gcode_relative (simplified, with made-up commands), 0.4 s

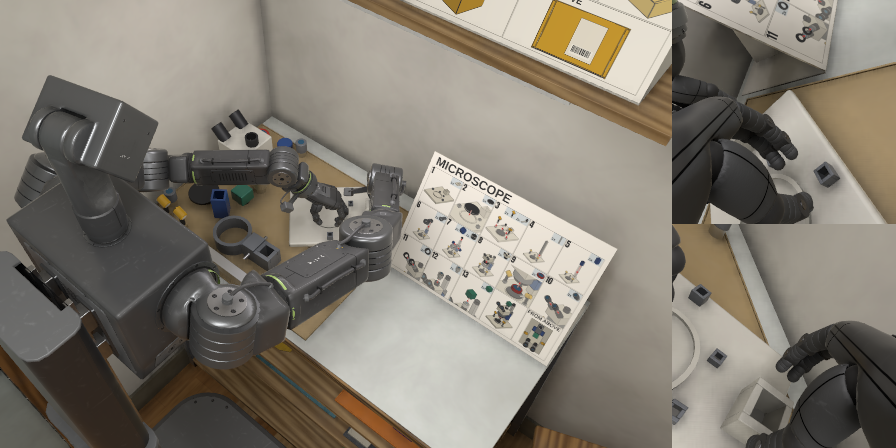R 669 -37 73, 0 2 -100, 77 64 1, 55, tips 13 6 104, 20 73 106, 5 73 106, -8 34 55, -19 33 48. L 550 5 69, 0 1 -100, -66 75 0, 28, tips 13 -19 104, 20 -60 105, 5 -60 105, -9 -34 55, -18 -33 48. Base. Camera -182 -638 1278, 48 40 -78, 64 -77 0

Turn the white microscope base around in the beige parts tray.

T1 G91 G1 X-1.8 Y-1.6 Z9.0 A3.1 B2.3 C-9.0 S54.3
T1 M100 (little) 0.9 0.0 0.8
T2 G91 G1 X71.7 Y56.7 Z1.7 A0.0 B0.0 C0.0 S27.7
T2 M100 (little) 0.1 0.0 1.1
